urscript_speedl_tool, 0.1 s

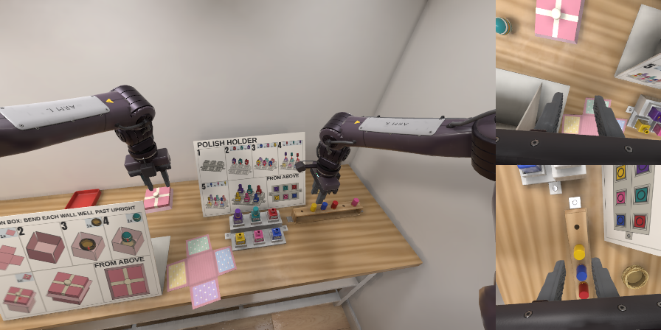R 244 565 452, -1 100 -1, -13 0 99, 34. L -283 484 434, 0 100 0, 95 0 31, 40. Base. Camera 698, 0 68 74, 100 0 0

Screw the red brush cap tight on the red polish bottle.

speedl(in_tool([-0.192, -0.039, 0.026, -0.03, 0.01, -1.79]), a=5) # right
rq_move(177) # right
speedl(in_tool([0.000, 0.000, 0.000, 0.00, 0.00, 0.00]), a=5) # left
rq_move(162) # left
set_base([0.000, 0.000, 0.00])
